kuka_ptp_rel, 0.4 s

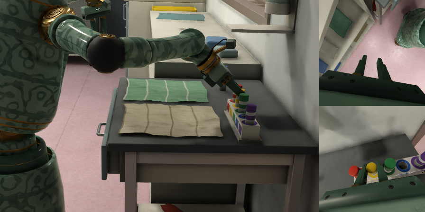R joints 137 95 -121 113 -150 67 40, 561 -559 865, 67 -33 -67, -45 -89 -1, 26. L joints 110 52 -68 137 -130 132 -53, 422 198 921, 17 0 -99, -99 0 -17, 30. Torso joints 152. Base. Camera -284 -1596 1258, 46 83 -32, 88 -48 3

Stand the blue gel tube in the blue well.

R: PTP_REL {A1 0.02, A2 0.08, A3 0.09, A4 0.15, A5 -0.05, A6 0.18, A7 -0.09}
R: GRIP(40.8)
